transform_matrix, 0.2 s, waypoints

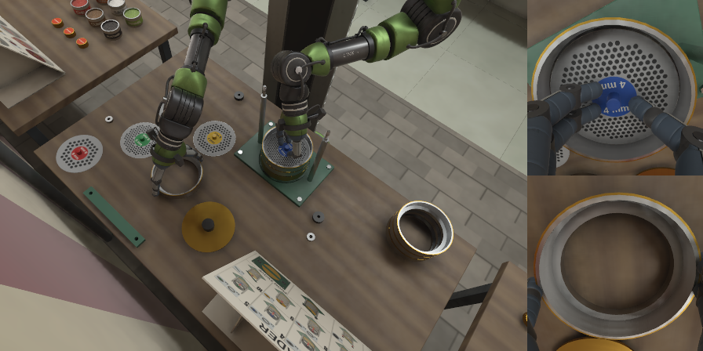R 459 -186 28, 0 0 -100, -94 35 0, 126, tips 0 -77 144, 12 78 144, -12 78 144. L 296 77 91, -2 -3 -100, 77 64 -3, 25, tips 0 22 145, 12 -20 146, -12 -20 147. Base. Camera 788 147 851, -45 -12 -89, -35 93 6
right matrix: -0.346 -0.938 0.003 0.459 -0.938 0.346 -0.001 -0.186 0.000 -0.003 -1.000 0.028; gripper: 0.126; thumb: 0.000 -0.077 0.144; index: 0.012 0.078 0.144; middle: -0.012 0.078 0.144
left matrix: -0.638 0.770 -0.015 0.296 0.770 0.638 -0.026 0.077 -0.010 -0.028 -1.000 0.091; gripper: 0.025; thumb: 0.000 0.022 0.145; index: 0.012 -0.020 0.146; middle: -0.012 -0.020 0.147
base: 0.000 0.000 0.000

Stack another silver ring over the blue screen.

right matrix: -0.346 -0.938 0.001 0.458 -0.938 0.346 -0.001 -0.186 0.001 -0.001 -1.000 0.031; gripper: 0.122; thumb: 0.000 -0.059 0.150; index: 0.012 0.062 0.149; middle: -0.012 0.062 0.150
left matrix: -0.638 0.770 -0.016 0.296 0.770 0.638 -0.026 0.077 -0.010 -0.029 -1.000 0.096; gripper: 0.027; thumb: 0.000 0.024 0.145; index: 0.012 -0.021 0.146; middle: -0.012 -0.021 0.147
